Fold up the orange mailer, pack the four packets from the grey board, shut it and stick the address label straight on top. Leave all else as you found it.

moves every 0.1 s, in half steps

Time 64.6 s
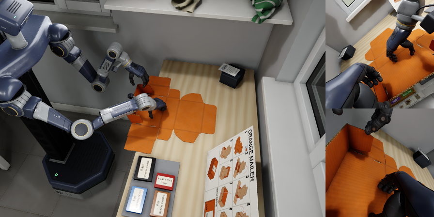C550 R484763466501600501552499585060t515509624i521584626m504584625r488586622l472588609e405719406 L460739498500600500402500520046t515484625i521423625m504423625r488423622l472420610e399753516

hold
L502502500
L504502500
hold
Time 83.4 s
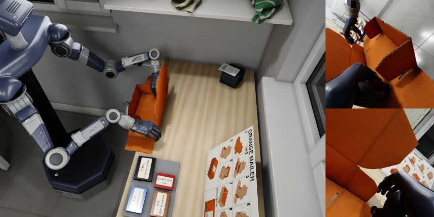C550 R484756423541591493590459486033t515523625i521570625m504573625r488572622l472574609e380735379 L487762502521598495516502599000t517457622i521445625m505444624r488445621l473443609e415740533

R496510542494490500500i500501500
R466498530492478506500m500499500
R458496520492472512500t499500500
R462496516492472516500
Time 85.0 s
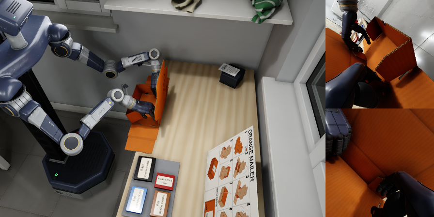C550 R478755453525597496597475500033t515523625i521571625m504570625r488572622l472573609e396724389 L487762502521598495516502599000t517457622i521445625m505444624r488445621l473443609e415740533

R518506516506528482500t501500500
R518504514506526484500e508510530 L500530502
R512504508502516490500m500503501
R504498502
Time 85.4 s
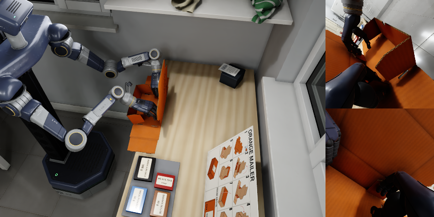C550 R481756456534594494593465485033t515523625i521571625m504570625r488572622l472573609e398726395 L488762502521598495516502599000t518457622i521445625m505445624r488446621l473443609e415740533

R500480500500498508500m500504501
R498458498502496516500t500498500i500502500m500505500r500502500l500502500
R492432496502490522500
R488416496500486526500e522444490
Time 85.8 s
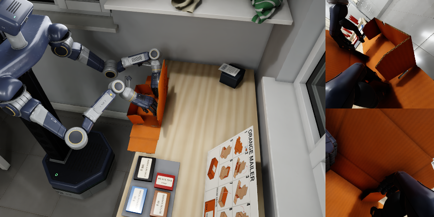C550 R479744455522597497597478489038t515521625i521572625m504575626r488574622l472575609e401721395 L488762502521598495516502599000t518457622i521445625m505445624r488446621l473443609e415740533

R492444496500490518500m500500499e516456492
R498484500500496506500m500498500
hold
hold
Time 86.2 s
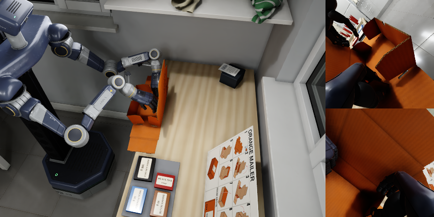C550 R478739455517598497598483493037t515521625i521573625m504574625r488574622l472575609e403715394 L488762502521598495516502599000t518457622i521445625m505445624r488446621l473443609e415740533

R492496510500498496500t500497500i500503500m500502500r500502500l500503500
R484492518500496494500t500496500i500504500m500503500r500503500l500504500
R482490522500496494500t500495500i500505500m500504500r500505500l500505500
R484490522500496494500i500503500r500503500
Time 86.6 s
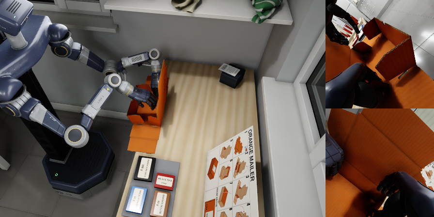C550 R475737459522598498597478495045t515517625i521577626m504577626r488578622l472580609e403716394 L488762502521598495516502599000t517457622i521445625m505445624r488446621l473443609e415740533

R484492522500496492500t500495500i500504500m500504500r500505500l500504500
R482492522500496492500t500497500r500503500
R482490522500496492500t500495500i500505500m500505500r500505500l500505500
R482492522500496494500t500497500i500503500m500503500r500503500l500503500
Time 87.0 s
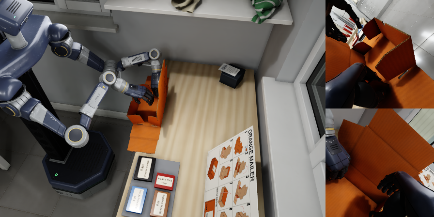C550 R471735463528596499596472498054t515512625i521582626m504581626r488582622l472585610e402717395 L488762502521598495516502599000t517457622i521445625m505445624r488446621l473443609e415740533

R480492524502496494500t500495500i500505500m500505500r500505500l501505500
R476496530502496494500e504498508
R460504544
R443516557
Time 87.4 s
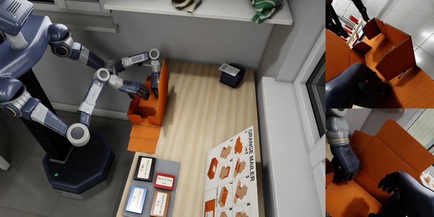C550 R463734472531595501595469500062t515509625i521585626m504585626r488586622l473589609e403718397 L488762502521598495516502599000t517457622i521445625m505445624r488446621l473443609e415740533

R447532562
R466544554
R494550540e502514528
R516548524e500508518 L498530502
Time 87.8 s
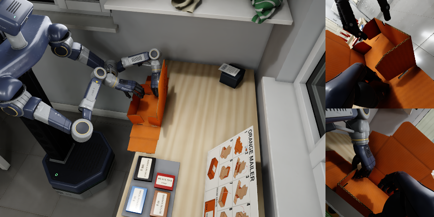C550 R458744482531595500595469500062t515508625i521585626m504585626r488586622l473589609e404722406 L488762502521598495516502599000t517457622i521445625m505445624r488446621l473443609e415740533

R528532508 L494530502502498496500
R534514498 L488532504500494488500
R532504494 L484532504500492484500
R528502496 L482534504500494486500
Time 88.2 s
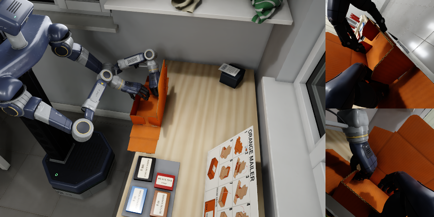C550 R464747482531595500595469500063t515507625i521585626m504585626r488586622l473589609e404722407 L487762502533594494512502599000t516458622i520445625m505444624r488445621l473443609e410745533

R516500498 L484534504500496494500
Rt500502500 L488532504502498500500
L486534504502500492500
L484534504500502480500
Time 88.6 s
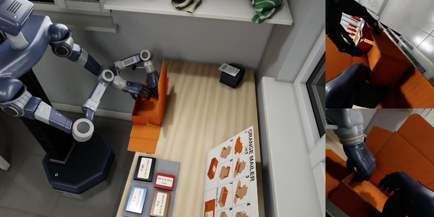C550 R466747482531595500595469500064t515507624i521585626m504585626r488586622l473589609e404722407 L486762502542590493510503599000t515458623i520446625m505444624r488445621l473443609e405749532

Rt500503500 L484534504498502476500
L486534506498500476500
R502500500 L486534506500500476500
L488534504500500478500t503481493i500510496m500504499
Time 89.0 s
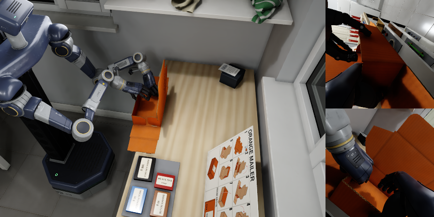C550 R466747482531595500595469500063t515507624i521585626m504585626r488586622l473589609e404722407 L485762502561578490511503599000t514459623i520446625m505444624r488445621l473443609e395756532

Rt500503500 L490532504500500488500
R498500502
R480496504
R462492502t500502500i500501500m500501500r500501500l500501500
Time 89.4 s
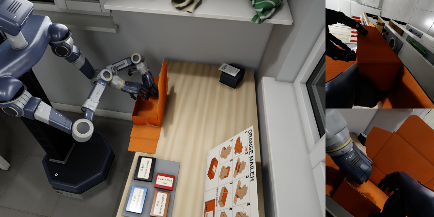C550 R463746482531595501595469500061t515510624i521585626m504585626r488586622l473589609e404722407 L485762502564576490511504599000t513458623i520446625m505445625r488445621l473443609e392757531

R460490478498496498500t500499500e490504468
R466490448498492496500t500496500i500502500m500503500r500502500l500502499e479506436
R473490428500490494500i500502500m500502500e463512416
R473490418502488494500t500496500i500503500m500503500r500503500l499503499e447514408
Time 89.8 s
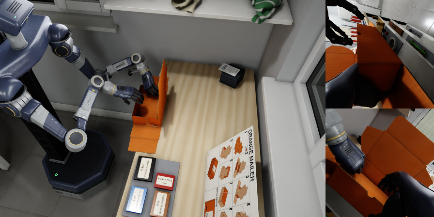C550 R455744469535594502593465506066t515506624i521588626m504588626r488588622l473587610e399724394 L485762502564576490511503599000t513458623i520446625m505445625r488445621l473443609e392758531

R473488414500488494500l499504499e437510405
R475488416500488494500t500497500i500503500m500503500r500503500l499505498e429506409
R475490416500488494500e419504413
R475490422500490494500e417500423
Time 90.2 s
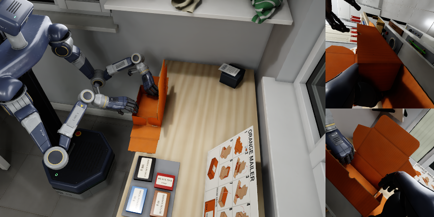C550 R450741450540592506591460514072t515504624i521591626m504591626r488591622l473589609e383726373 L485762502564576490511503599000t513458623i520446625m505445625r488445621l473443609e392757531

R484494454500494498500
R496498488500498500500
R502500502
hold
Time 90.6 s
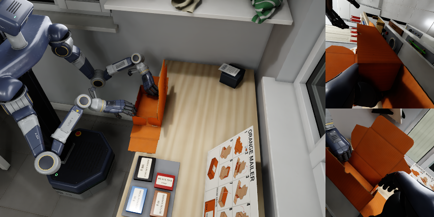C550 R448741446540591507590459516072t515503624i521591626m504591626r488591622l473589609e376726368 L485762502564576490511503599000t513458623i520446625m505445625r488445621l473443609e392757531

R500504496500498500500t500498500i500502500m500502500r500502500l499505498
R488524466502488494500
R473544436504480488500t500496500i500503500m500503500r500503500l499506498e365512443
R465552424506476484500l499506498e343494443
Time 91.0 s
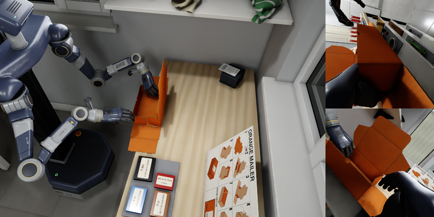C550 R445747437545588514585453524078t515501624i521593626m504593626r488594622l473592608e360728361 L485762502564576491511503599000t513458623i520446625m505445625r488445621l473443609e392757531

R465554424506474484500t500496500i500503500m500503500r500503500l499506498
R467554424506474486500r500503500
R469554422508474486500t500497500i500504500m500504500r500504500l500503498
R469552422508474486500
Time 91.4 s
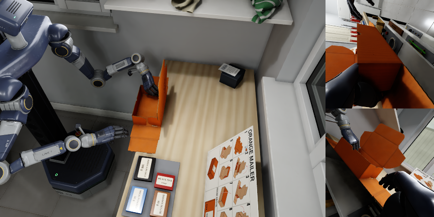C550 R437759419551581528572442537085t515497624i521597626m504597626r488597622l472596607e332718352 L485762502564576491511503599000t513458623i520446625m505445625r488445621l473443609e392758531

R469554424506476486500t500498500m500503500r500502500l500503498
R477564440504482490500
R486574460504488494500
R502574476
